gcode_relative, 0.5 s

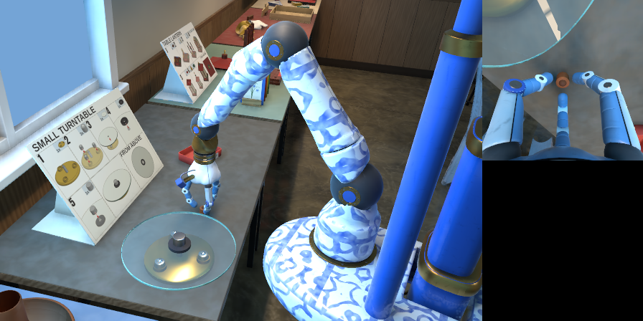R 470 -24 34, -1 0 -100, 76 -65 -1, 37, tips 0 -26 147, 23 13 147, -23 13 147. Base. Camera -69 815 770, 39 -77 -51, -87 -48 6

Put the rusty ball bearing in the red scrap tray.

G91 G1 X0.0 Y0.0 Z-7.1 A0.0 B0.2 C0.0 S35.4
M100 (thumb) 0.0 2.0 0.0
M100 (index) -1.6 -0.5 0.0
M100 (middle) 0.9 -1.0 0.0
